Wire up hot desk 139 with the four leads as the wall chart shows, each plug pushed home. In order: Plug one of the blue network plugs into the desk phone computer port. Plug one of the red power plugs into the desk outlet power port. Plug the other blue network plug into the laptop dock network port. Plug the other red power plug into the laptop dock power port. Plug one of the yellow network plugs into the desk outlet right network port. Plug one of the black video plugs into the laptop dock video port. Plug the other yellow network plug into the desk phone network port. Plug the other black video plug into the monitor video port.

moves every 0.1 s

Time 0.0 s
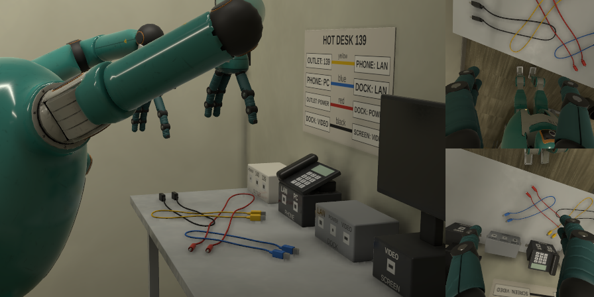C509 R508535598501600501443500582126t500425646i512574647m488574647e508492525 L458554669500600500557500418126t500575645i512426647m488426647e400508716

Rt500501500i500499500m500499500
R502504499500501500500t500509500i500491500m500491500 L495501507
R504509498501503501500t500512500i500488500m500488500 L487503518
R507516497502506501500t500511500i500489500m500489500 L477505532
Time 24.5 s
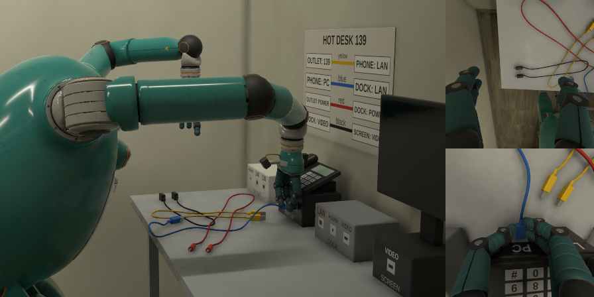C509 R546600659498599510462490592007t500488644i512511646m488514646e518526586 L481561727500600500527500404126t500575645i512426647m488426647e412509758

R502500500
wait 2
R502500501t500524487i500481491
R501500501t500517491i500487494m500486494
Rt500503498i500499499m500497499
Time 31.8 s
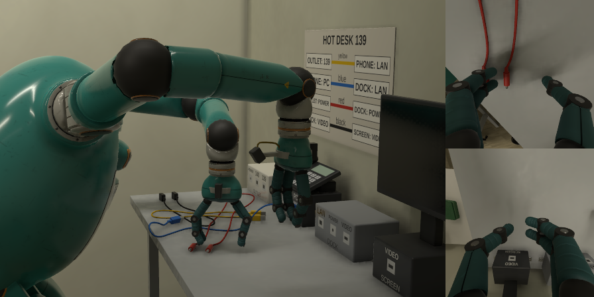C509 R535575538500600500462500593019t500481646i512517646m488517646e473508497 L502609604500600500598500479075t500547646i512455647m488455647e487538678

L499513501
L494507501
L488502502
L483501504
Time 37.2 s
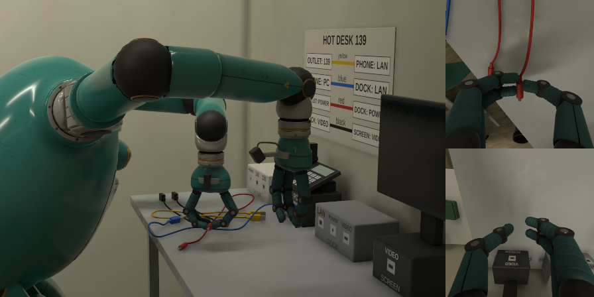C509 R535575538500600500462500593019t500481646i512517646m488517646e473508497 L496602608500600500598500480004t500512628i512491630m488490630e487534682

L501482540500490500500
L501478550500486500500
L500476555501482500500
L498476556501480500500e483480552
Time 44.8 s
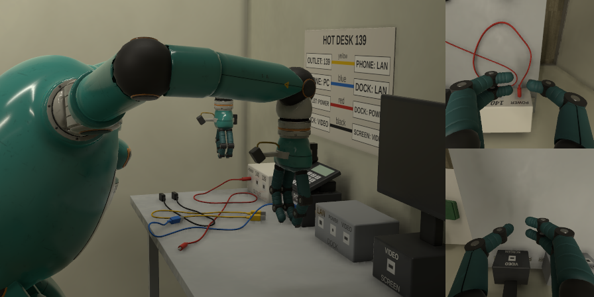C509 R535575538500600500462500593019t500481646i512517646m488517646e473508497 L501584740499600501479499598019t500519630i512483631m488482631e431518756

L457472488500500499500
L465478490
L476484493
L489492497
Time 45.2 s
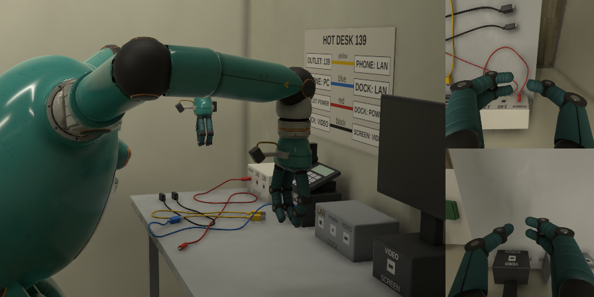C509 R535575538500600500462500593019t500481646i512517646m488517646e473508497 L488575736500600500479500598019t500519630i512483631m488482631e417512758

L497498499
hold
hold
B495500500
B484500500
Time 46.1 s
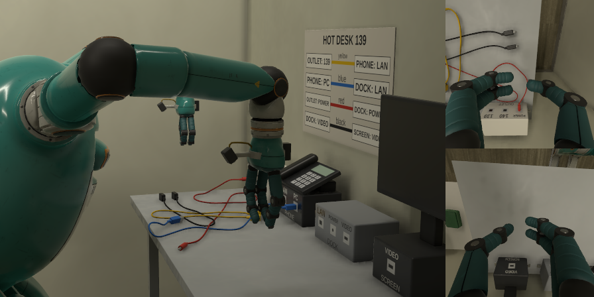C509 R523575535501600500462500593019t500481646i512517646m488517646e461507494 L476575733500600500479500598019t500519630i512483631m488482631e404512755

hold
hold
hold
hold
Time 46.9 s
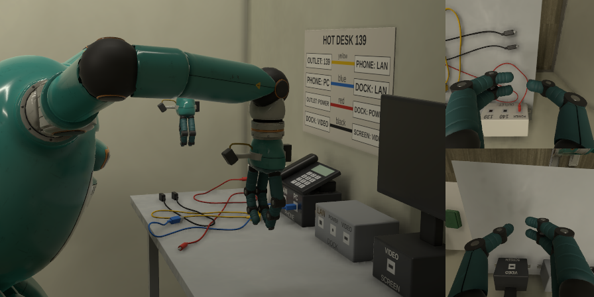C509 R523575535500600500462500593019t500481646i512517646m488517646e461508493 L476575733499600500479500598019t500519630i512483631m488482631e404512755

R495502513t500498500i500502500m500502500
R489505528t500497500i500504500m500504500
R484506543t500497500
R481507553
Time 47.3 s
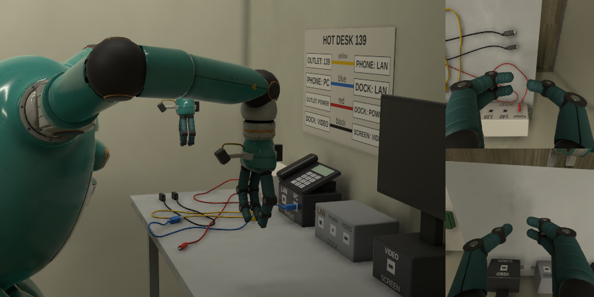C509 R519577546500600500462500593024t500479646i512520646m488520646e465508495 L476575733499600500479500598019t500519630i512483631m488482631e404512755

R479508558
R478508557
R478507557e534499528
R478507558e536497534
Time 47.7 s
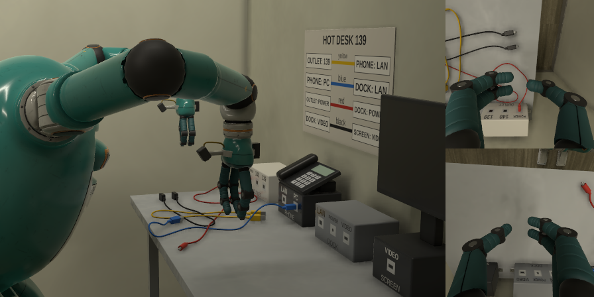C509 R510580571500600500462500593026t500478646i512521646m488521646e478508505 L476575732499600500479500598019t500519630i512483631m488482631e404512755

R479506558
R479507557
R479507557
R479507557500499500500e531501554
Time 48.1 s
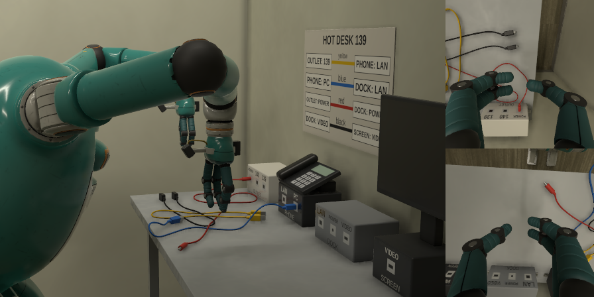C509 R501583597500600500462500593026t500478646i512521646m488521646e495508524 L476575733499600500479500598019t500519630i512483631m488482631e404512755

R479507558e527500559
R479508557
R479508557
R479510557
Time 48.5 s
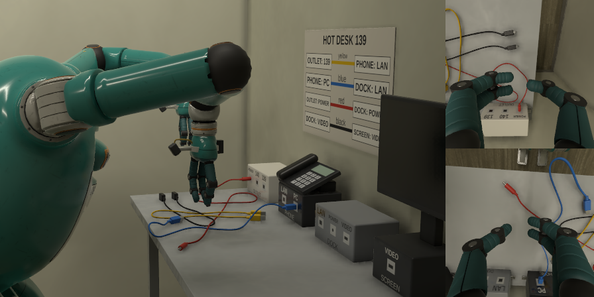C509 R492587622500600499461501592026t500478646i512521646m488521646e505510551 L476575733499600500479500598019t500519630i512483631m488482631e404512755

R479510558e505506563
R479512557
R479514556
R480516553
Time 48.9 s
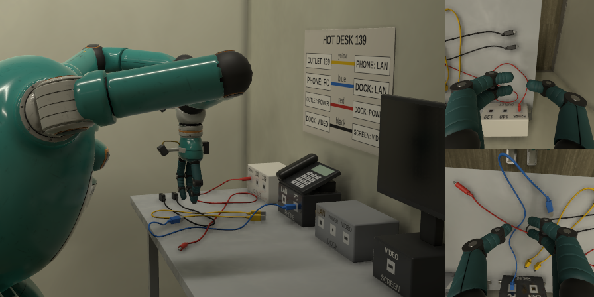C509 R482592647500600499461501592026t500478646i512521646m488521646e505514579 L476575733499600500479500598019t500519630i512483631m488482631e404512755

R485514542e490511543
R490510529e492507527
R495505514e496504512
Re499501503
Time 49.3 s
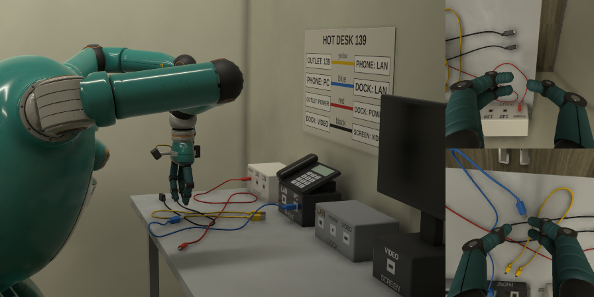C509 R478596661500600500461500592026t500478646i512521646m488521646e502518593 L476575733500600500479500598019t500519630i512483631m488482631e404512755

hold
hold
hold
hold
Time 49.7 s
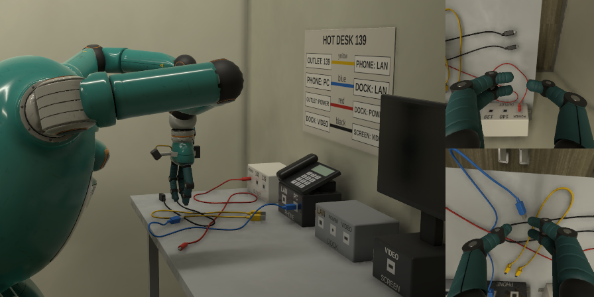C509 R478596661500600500461500592026t500478646i512521646m488521646e502518593 L476575733500600500479500598019t500519630i512483631m488482631e404512755

R494504502495495498500t500505500i500496500m500496500
R488508504490491495500
R486508505488488493500t500505500i500496500m500496500
R486507504487487492500t500501500i500499500m500499500
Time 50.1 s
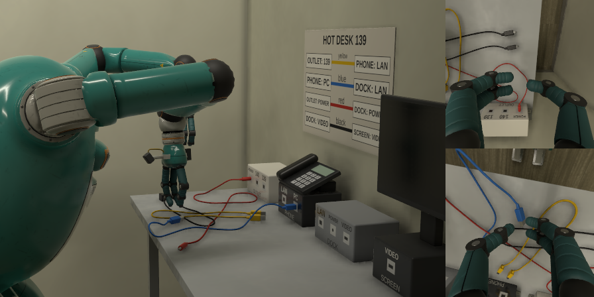C509 R473599662509599486449516585017t500483646i512517646m488517646e498519603 L476575733499600500479500598019t500519630i512483631m488482631e404512755

R486508504486486491500t500506498i500496499m500496499
R486509504487487491500t500501500i500497500m500498500
R488513503491490493500t500507498i500495499m500495499
R491515502494493495500t500499501i500499501m500499501
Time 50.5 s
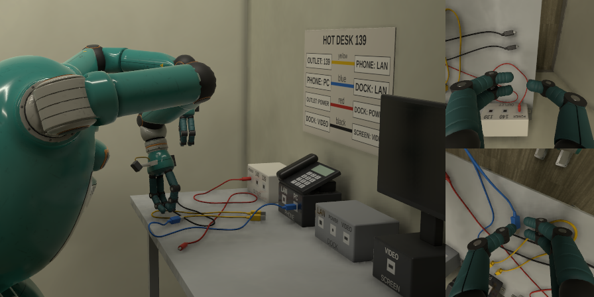C509 R468604663523593472439536571009t500487644i512514646m488514646e488520617 L476575733499600500479500598019t500519630i512483631m488482631e404512755

R496513500497496497500t500505498i500497499m500497499
R500508499t500497501i500501501m500501501
R502505498501500500500e501500499
R503504497e503497496
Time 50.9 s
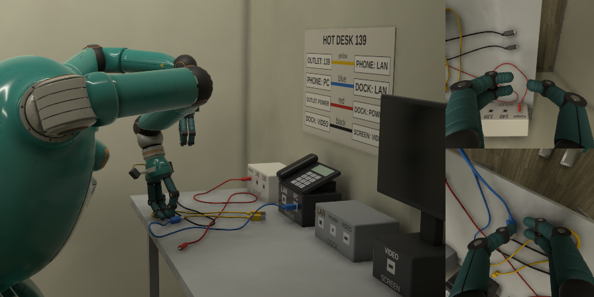C509 R468608663525593472438538569011t500486645i512514647m488514647e486523620 L476575733500600500479500598019t500519630i512483631m488482631e404512755

R503503496
R503503496
R504502496501500502500
R504502496503500503500
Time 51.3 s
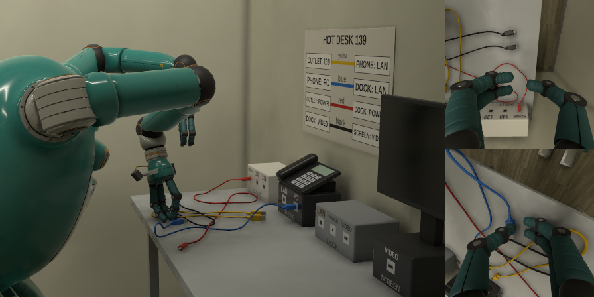C509 R469608661524593473438536569013t500485645i512514647m488514647e487522618 L476575733500600500479500598019t500519630i512483631m488482631e404512755

R504502495504500504500
R504503495505500504500
R505504495506501505500
R505505495507501507500t500497502
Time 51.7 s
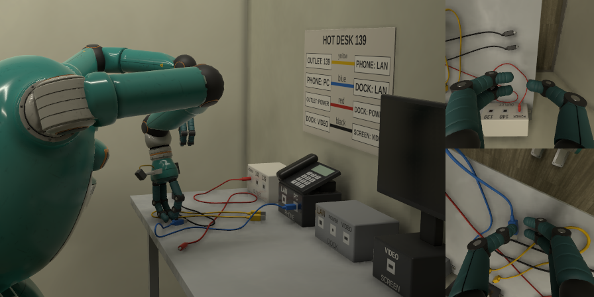C509 R471608660518596481436526572009t500488644i512514647m488514647e492522612 L476575733500600500479500598019t500519630i512483631m488482631e404512755

R505506494508500509500
R505508493510500510500t500494503
R505509494511500511500
R504510494510500510500t500497504i500495500m500496500
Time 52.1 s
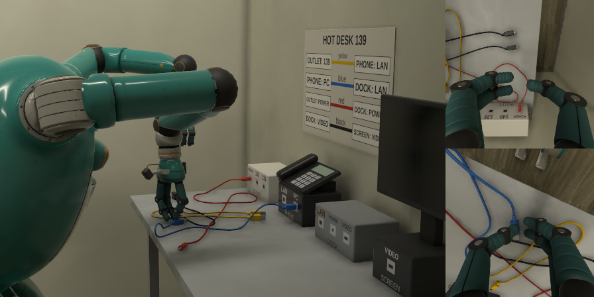C509 R472608658505600496434506575006t500492642i512514647m488514647e500523600 L475575732500600500479500598019t500519630i512483631m488482631e404512755

R503511496506500506500t500498504m500495500
Rt500497504i500494500m500495500
Rt500497505i500494500m500495500
Ri500494500m500495500
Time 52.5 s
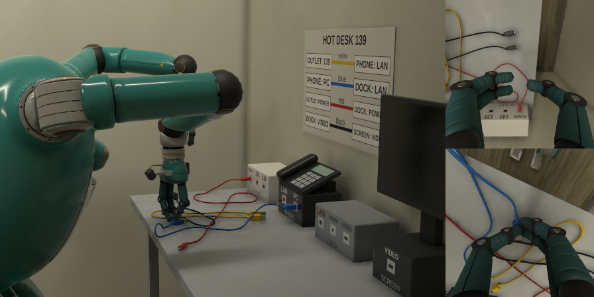C509 R473608657502600499434502575000t500496642i512508647m488509647e502524595 L476575732500600500479500598019t500519630i512483631m488482631e404512755

R499511500t500497504m500499499
Rt500498503i500499499m500500499
hold
Rt500498503
Rt500494503i500498499
Rt500498501i500494497m500496498
Ri500494498
Rm500496499
R499506500
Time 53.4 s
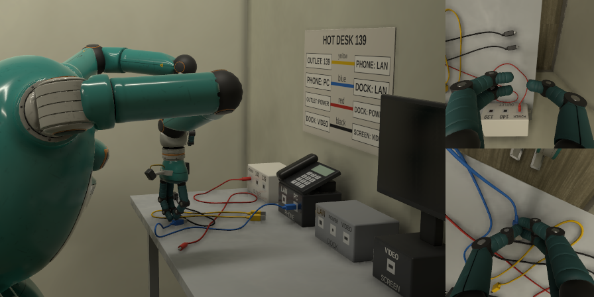C509 R473608657502600499434502575000t500496641i512506646m488507645e502524595 L476575732500600500479500598019t500519630i512483631m488482631e404512755

R499500500
R499490500e500491499
R500480500t500500501e499485499
R500476500t500502500i500496498m500498499e500485496
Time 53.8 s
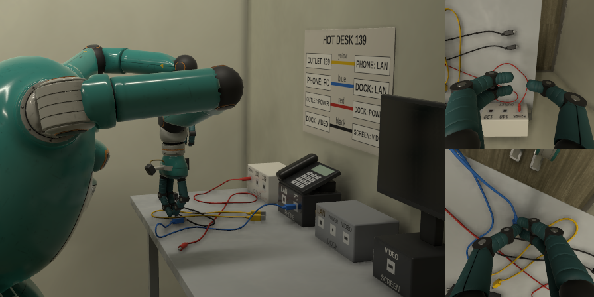C509 R472603658501600499433502575000t500495643i512504646m488506645e502521594 L476575733500600500479500598019t500519630i512483631m488482631e404512755

R500479500t500503499m500497499e500487496
R500488500t500504499i500495498
R500496500t500504498i500494497m500496498
Rt500505498i500493497m500495498
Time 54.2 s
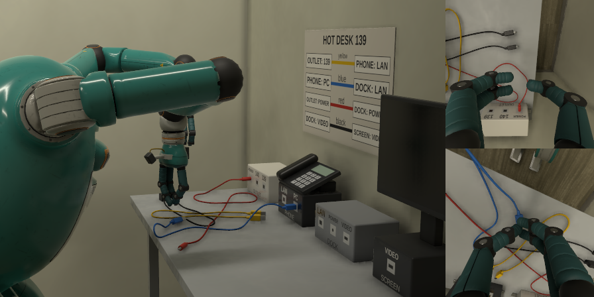C509 R472597657501600499433501575000t500496643i512503646m488505645e502517593 L476575733500600500479500598019t500519630i512483631m488482631e404512755

Rt500503499i500495498m500497499
R500500502499500500500t500499501i500498499m500499500
R500500507495500497500t500497501i500501500m500502500
R499500513491500492500t500492502i500507501m500506501
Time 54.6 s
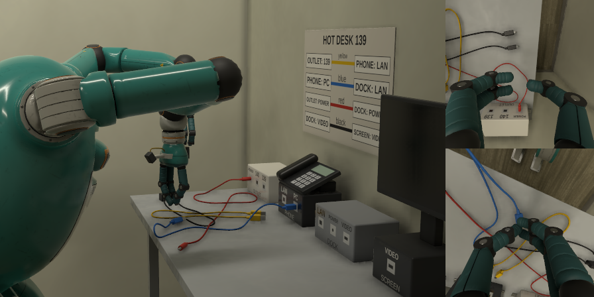C509 R473597659503600496434505575000t500495644i512504646m488505646e501517596 L476575732500600500479500598019t500519630i512483631m488482631e404512755

R499501518487500488500t500490502i500510501m500509501
R499500520484500485500i500509500m500508501
R499500518486500487500t500495501i500506500
R499500513490500491500t500498500
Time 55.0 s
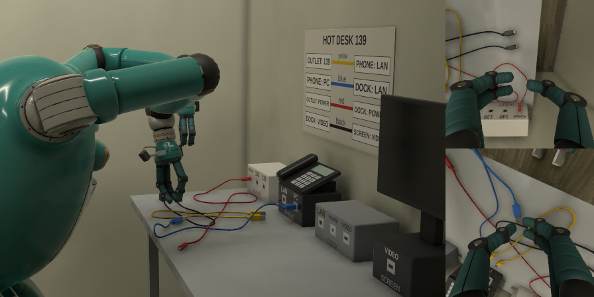C509 R472597666521595475437532571011t500485646i512513646m488514646e488516616 L476575733499600500479500598019t500519630i512483631m488482631e404512755

R500500507495500495500
hold
R500500500
hold
R500501499t500496500i500504500m500504500
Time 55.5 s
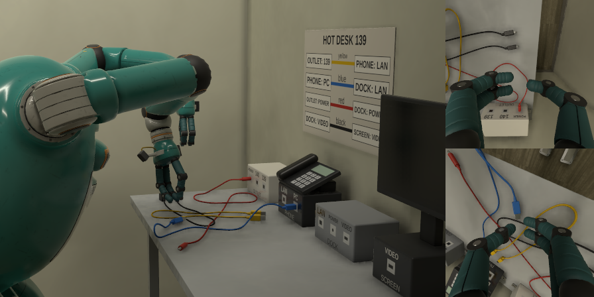C509 R473597668525592471439538569013t500485645i512514647m488514647e485517620 L476575732500600500479500598019t500519630i512483631m488482631e404512755

R499505493502498502500t500493500i500507500m500507500
R498510486504496503500
R498514482506495505500e518500479
R498515481506494506500e518501478
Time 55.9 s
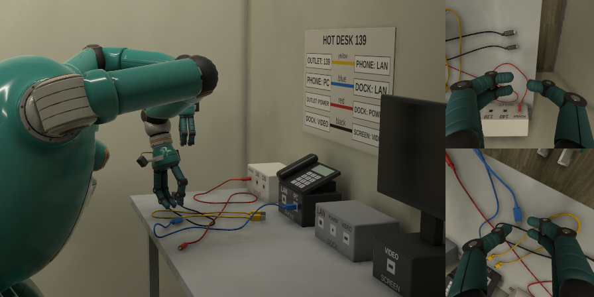C509 R472601663522595477434532568025t500478645i512521647m488521647e490517614 L476575733500600500479500598019t500519630i512483631m488482631e404512755

R498516484505495505500
R498517489502497503500
R500515494
R501513497
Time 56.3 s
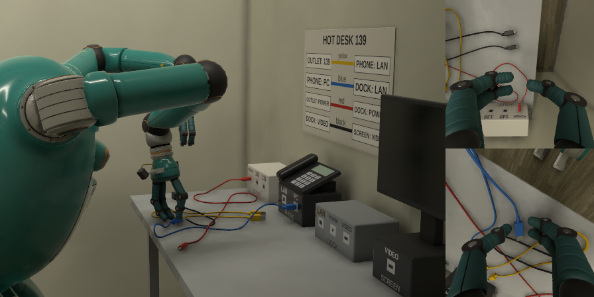C509 R471608658519597483429526565026t500478645i512521647m488521647e494520609 L476575733500600500479500598019t500519630i512483631m488482631e404512755

R501508498
R501504499500500500500
Rt500505500i500497501m500497501
Ri500497501
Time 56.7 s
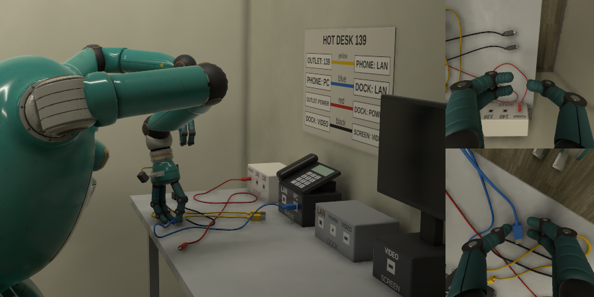C509 R471609658519597483429525566023t500479645i512519646m488519646e494521609 L476575733500600500479500598019t500519630i512483631m488482631e404512755

Rt500505500i500497501m500497501
Rt500505500i500496501m500497501
Rt500505500i500496501m500496501
Rt500502500i500496500
